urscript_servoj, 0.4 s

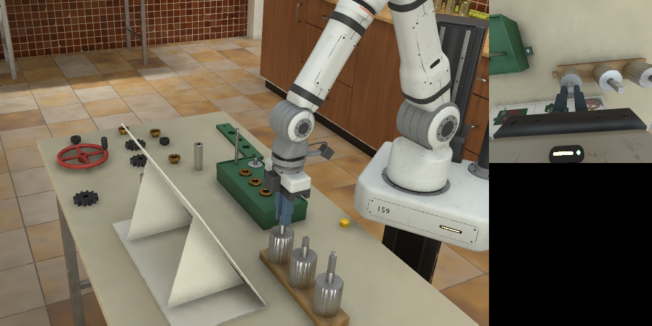R joints 31 19 128 -1 32 5, 402 -205 129, 0 -1 -100, 57 82 -1, 13. Torso joints 510. Base. Camera 1325 170 776, -79 -40 -47, -47 88 4
servoj([0.5375, 0.3395, 2.2391, -0.0104, 0.5618, 0.0806])
rq_move(225)
set_torso([0.510])
set_base([0.000, 0.000, 0.0000])

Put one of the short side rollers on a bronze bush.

servoj([0.5363, 0.3155, 2.2362, -0.0100, 0.5877, 0.0812])
rq_move(255)
